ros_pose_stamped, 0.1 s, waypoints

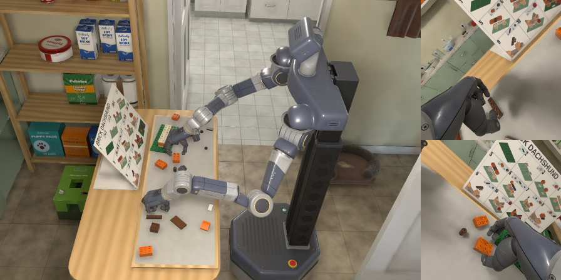R 550 37 917, 0 -1 -100, 100 4 0, 42, tips 15 18 124, 23 76 126, 6 75 125, -10 40 66, -21 39 60. L 609 358 909, 0 0 -100, -98 20 0, 18, tips 17 -24 106, 17 -70 108, 6 -44 74, -10 -40 66, -21 -39 59. Base. Camera 439 1408 2253, -2 -74 -67, -100 -1 4
right_pose: {position: {x: 0.5499, y: 0.0372, z: 0.9173}, orientation: {x: 0.694, y: 0.720, z: -0.002, w: 0.002}}
right_gripper: {position: 0.0422}
right_thumb: {thumb_x: 0.0146, thumb_y: 0.0179, thumb_z: 0.1244}
right_index: {index_x: 0.0234, index_y: 0.0755, index_z: 0.1256}
right_middle: {middle_x: 0.0060, middle_y: 0.0748, middle_z: 0.1250}
right_ring: {ring_x: -0.0099, ring_y: 0.0401, ring_z: 0.0662}
right_little: {little_x: -0.0210, little_y: 0.0388, little_z: 0.0597}
left_pose: {position: {x: 0.6088, y: 0.3575, z: 0.9089}, orientation: {x: 0.632, y: -0.775, z: -0.001, w: 0.002}}
left_gripper: {position: 0.0185}
left_thumb: {thumb_x: 0.0165, thumb_y: -0.0235, thumb_z: 0.1063}
left_index: {index_x: 0.0168, index_y: -0.0704, index_z: 0.1076}
left_middle: {middle_x: 0.0059, middle_y: -0.0436, middle_z: 0.0738}
left_ring: {ring_x: -0.0097, ring_y: -0.0399, ring_z: 0.0662}
left_little: {little_x: -0.0215, little_y: -0.0386, little_z: 0.0592}
base: {forward: 0.0000, left: 0.0000, turn_left: 0.000}

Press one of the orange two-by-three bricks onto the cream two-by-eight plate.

right_pose: {position: {x: 0.5497, y: 0.0364, z: 0.9175}, orientation: {x: 0.697, y: 0.717, z: 0.002, w: 0.000}}
right_gripper: {position: 0.0430}
right_thumb: {thumb_x: 0.0147, thumb_y: 0.0172, thumb_z: 0.1246}
right_index: {index_x: 0.0243, index_y: 0.0760, index_z: 0.1256}
right_middle: {middle_x: 0.0060, middle_y: 0.0752, middle_z: 0.1249}
right_little: {little_x: -0.0206, little_y: 0.0388, little_z: 0.0598}
left_pose: {position: {x: 0.6079, y: 0.4285, z: 0.9030}, orientation: {x: 0.627, y: -0.779, z: -0.005, w: 0.000}}
left_gripper: {position: 0.0187}
left_thumb: {thumb_x: 0.0165, thumb_y: -0.0235, thumb_z: 0.1064}
left_index: {index_x: 0.0167, index_y: -0.0705, index_z: 0.1076}
left_middle: {middle_x: 0.0057, middle_y: -0.0437, middle_z: 0.0735}
left_ring: {ring_x: -0.0097, ring_y: -0.0400, ring_z: 0.0655}
left_little: {little_x: -0.0209, little_y: -0.0386, little_z: 0.0580}
base: {forward: -0.0003, left: 0.0004, turn_left: 0.000}
